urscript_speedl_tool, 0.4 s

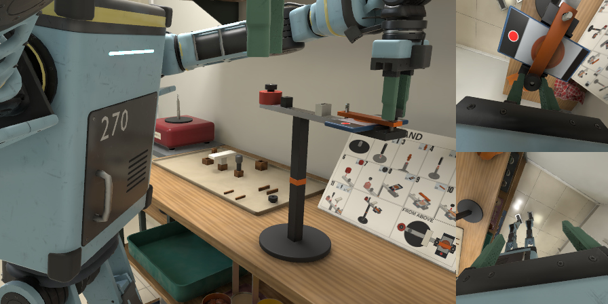R 42 3 440, 0 100 0, -23 0 -97, 110. L 292 120 682, 0 100 0, 74 0 68, 28. Base. Camera 498, 0 27 96, 100 0 0

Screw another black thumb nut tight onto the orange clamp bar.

speedl(in_tool([0.000, 0.000, 0.000, 0.00, 0.00, 0.00]), a=5) # right
rq_move(0) # right
speedl(in_tool([0.000, 0.000, 0.000, 0.00, 0.00, -0.04]), a=5) # left
rq_move(164) # left
set_base([0.000, 0.000, 0.000])
